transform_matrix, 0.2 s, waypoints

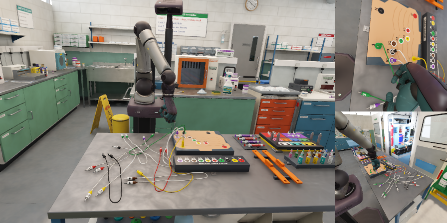R 331 117 125, -21 -49 -84, 50 69 -53, 12, tips 17 28 106, 17 66 108, 6 43 74, -10 40 66, -22 39 59. Base. Camera 1384 43 506, -95 9 -30, 7 100 5
matrix: -0.842 0.496 -0.212 0.331 0.530 0.690 -0.492 0.117 -0.098 -0.527 -0.844 0.125; gripper: 0.012; thumb: 0.017 0.028 0.106; index: 0.017 0.066 0.108; middle: 0.006 0.043 0.074; ring: -0.010 0.040 0.066; little: -0.022 0.039 0.059
base: 0.000 0.000 0.000

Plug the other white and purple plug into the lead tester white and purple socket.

matrix: -0.872 0.422 -0.249 0.334 0.490 0.774 -0.402 0.096 0.023 -0.472 -0.881 0.121; little: -0.021 0.039 0.059
